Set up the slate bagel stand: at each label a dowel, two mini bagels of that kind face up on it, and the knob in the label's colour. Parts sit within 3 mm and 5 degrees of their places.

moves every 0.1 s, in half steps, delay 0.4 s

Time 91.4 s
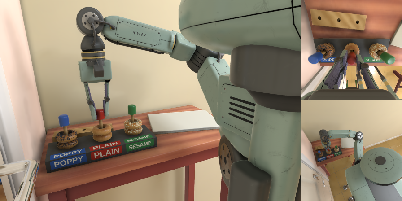C515 R460544388500600500593500537023e543509411

R502496501
hold
R500498500
hold
hold
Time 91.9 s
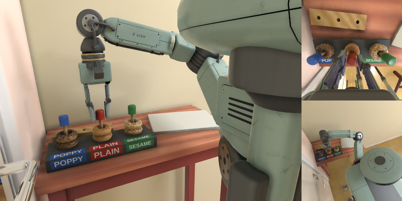C515 R460544388500600500593500537035e543509411

hold
R500480500
R503456499
R518442487
R536438476
R551458469e536478485
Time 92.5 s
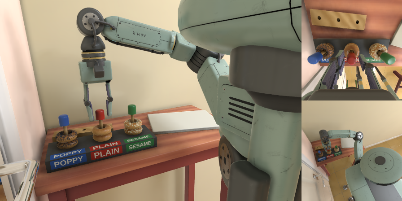C515 R460543388500600500593500537041e544509410

R557484463e544488490
R549496470e537496495
R532500479
R515502490
hold
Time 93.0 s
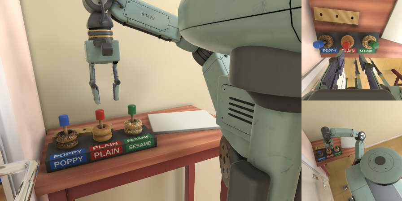C515 R469530382499600501593500537041e548503407

hold
R500500500
hold
hold
hold
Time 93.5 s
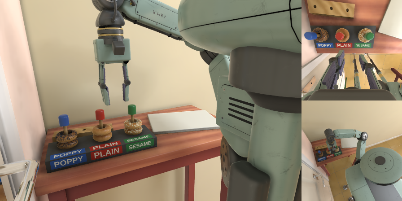C515 R475530378500600500593500537041e554503406

hold
hold
hold
hold
hold
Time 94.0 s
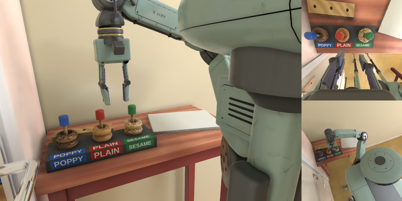C515 R475530378500600500593500537041e554503407

hold
hold
hold
hold
hold
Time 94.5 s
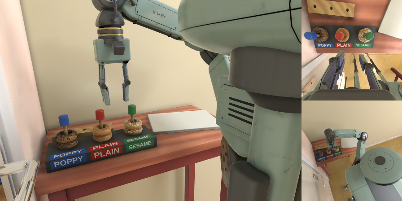C515 R475530378500600500593500537041e554503407

done
